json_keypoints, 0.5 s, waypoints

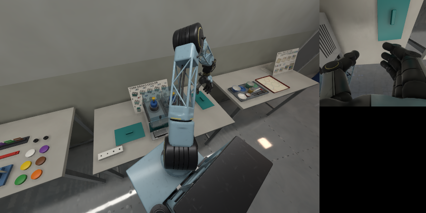R 358 -659 259, -14 -1 -99, -38 -92 7, 63, tips 0 -51 176, 30 35 178, 0 35 178, -30 36 178. Base. Camera 0 156 993, 49 -39 -78, -62 -79 0
{"arm": {"points": [374.9, -657.8, 378.2, 374.2, -621.2, 256.6, 342.3, -697.7, 262.1], "thumb": [0.0, -51.2, 176.2], "index": [30.3, 34.6, 177.9], "middle": [0.0, 35.2, 177.9], "ring": [-30.3, 36.2, 178.1]}, "base": [0.0, 0.0, 0.000]}

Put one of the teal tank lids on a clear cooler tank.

{"arm": {"points": [388.4, -753.4, 285.8, 390.0, -735.0, 163.8, 372.6, -790.1, 169.0], "thumb": [0.0, -32.9, 175.3], "index": [30.3, 27.6, 177.4], "middle": [0.0, 28.0, 177.4], "ring": [-30.3, 27.4, 177.6]}}
